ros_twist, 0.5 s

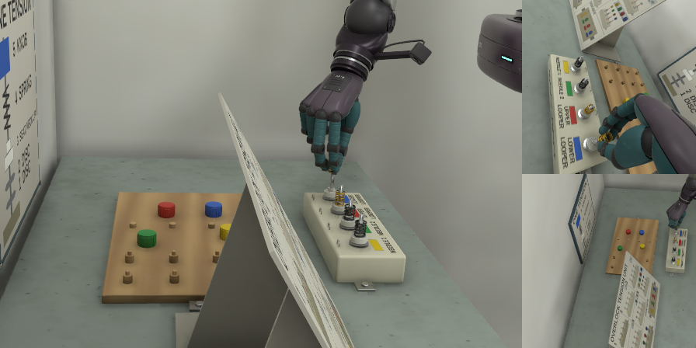R 348 -59 88, 0 0 -100, 57 82 0, 6, tips 15 36 124, 24 58 126, 6 57 125, -10 42 56, -22 42 51. Base. Camera 511 1062 423, -4 -95 -30, -100 3 5

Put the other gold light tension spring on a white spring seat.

twist: {linear: {x: 0.000, y: -0.001, z: -0.022}, angular: {x: 0.00, y: 0.00, z: 0.00}}
gripper: {position: 0.000}
thumb: {thumb_x: 0.000, thumb_y: 0.000, thumb_z: 0.000}
index: {index_x: 0.000, index_y: 0.000, index_z: 0.000}
middle: {middle_x: 0.000, middle_y: 0.000, middle_z: 0.000}
ring: {ring_x: 0.000, ring_y: 0.000, ring_z: 0.000}
little: {little_x: 0.000, little_y: 0.000, little_z: 0.000}
cmd_vel: {linear: {x: 0.000, y: 0.000}, angular: {z: 0.000}}
